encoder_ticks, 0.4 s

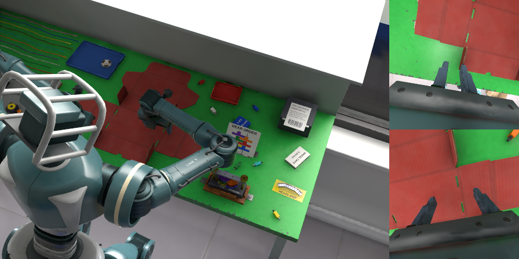R joints 80 34 -88 109 -111 86 -105, 455 -102 46, 22 0 -98, 1 -100 0, 80. L joints 100 40 -101 142 -107 85 -77, 325 120 96, 32 0 -95, -1 -100 0, 25. Torso joints 325. Base. Camera -507 -585 1511, 55 20 -81, 38 -93 3
2963,2437,1044,3294,788,3027,856,80,3185,2506,897,3663,828,3016,1170,25,325,0,0,2048

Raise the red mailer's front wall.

2944,2400,1027,3255,749,3005,865,109,3146,2433,860,3625,776,3002,1215,22,325,0,0,2048
